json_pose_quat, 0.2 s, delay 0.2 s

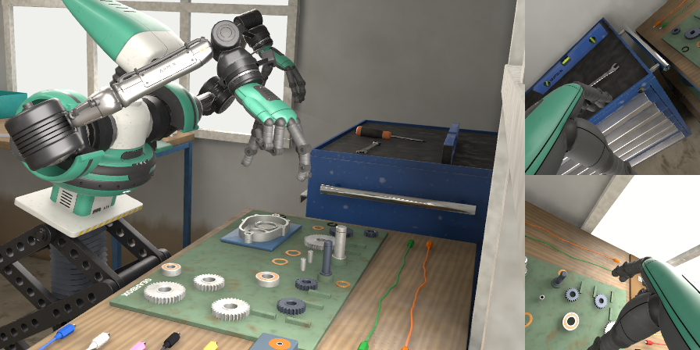R 616 -278 214, 0 0 -100, 97 -25 0, 96, tips 15 -12 123, 23 106 124, 6 106 125, -10 40 66, -21 39 60. L 379 330 266, 0 0 -100, -100 0 0, 96, tips 15 12 123, 21 -106 124, 4 -106 125, -13 -107 122, -28 -104 102. Base. Camera 962 -1169 422, -37 90 -23, 92 39 5
{"right": {"position": [0.616, -0.278, 0.214], "rotation": [0.000, 0.790, 0.613, -0.002], "gripper": 0.096, "thumb": [0.015, -0.012, 0.123], "index": [0.023, 0.106, 0.124], "middle": [0.006, 0.106, 0.125], "ring": [-0.010, 0.040, 0.066], "little": [-0.021, 0.039, 0.060]}, "left": {"position": [0.379, 0.330, 0.266], "rotation": [0.000, 0.707, -0.707, 0.000], "gripper": 0.096, "thumb": [0.015, 0.012, 0.123], "index": [0.021, -0.106, 0.124], "middle": [0.004, -0.106, 0.125], "ring": [-0.013, -0.107, 0.122], "little": [-0.028, -0.104, 0.102]}, "base": [0.000, 0.000, 0.000]}

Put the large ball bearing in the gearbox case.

{"right": {"position": [0.615, -0.278, 0.200], "rotation": [-0.004, 0.790, 0.613, -0.003], "gripper": 0.094, "thumb": [0.015, -0.007, 0.124], "index": [0.023, 0.097, 0.125], "middle": [0.006, 0.101, 0.125], "little": [-0.021, 0.039, 0.059]}}
